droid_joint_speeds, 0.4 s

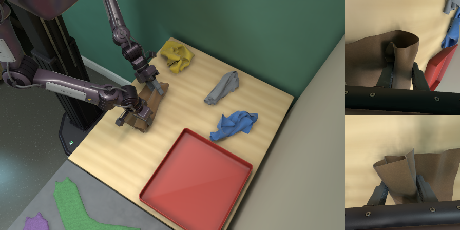R joints -2 7 -28 78 -20 -59 -43, 397 -48 819, 14 17 -97, -99 1 -14, 50. L joints -23 14 -33 85 17 -10 -71, 375 91 829, 73 -18 -65, 66 0 75, 31. Torso joints 947. Base. Camera 799 -510 1957, -24 42 -88, 85 53 2

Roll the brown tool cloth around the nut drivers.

[-0.07, 0.16, -0.22, 0.14, 0.28, 0.18, -0.01, 0.59, 0.00, 0.00, 0.00, 0.00, 0.00, 0.00, 0.00, 0.73, 0.000, 0.000, 0.000, 0.000]
